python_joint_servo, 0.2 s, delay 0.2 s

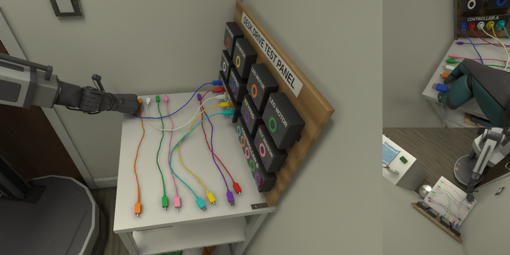R joints -33 56 35 71 -21 -28, 461 404 14, -23 63 -74, 96 29 -5, 10, tips 16 27 122, 15 68 123, 6 36 87, -8 31 78, -19 32 70. Torso joints 710. Base. Camera 803 -301 644, -8 69 -72, 99 13 2
arm.servo_j([-0.585, 0.969, 0.035, 1.243, -0.374, -0.495])
arm.gripper.move(0.010)
arm.move_thumb(0.016, 0.027, 0.122)
arm.move_index(0.015, 0.068, 0.123)
arm.move_middle(0.006, 0.036, 0.087)
arm.move_ring(-0.008, 0.031, 0.078)
arm.move_little(-0.019, 0.032, 0.070)
torso.move(0.710)
base.move(0.000, 0.000, 0.000)

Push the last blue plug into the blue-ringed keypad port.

arm.servo_j([-0.585, 0.968, 0.036, 1.244, -0.374, -0.498])
arm.gripper.move(0.000)
arm.move_thumb(0.015, 0.034, 0.122)
arm.move_index(0.015, 0.062, 0.122)
arm.move_middle(0.006, 0.036, 0.086)
arm.move_ring(-0.008, 0.031, 0.077)
arm.move_little(-0.018, 0.032, 0.071)
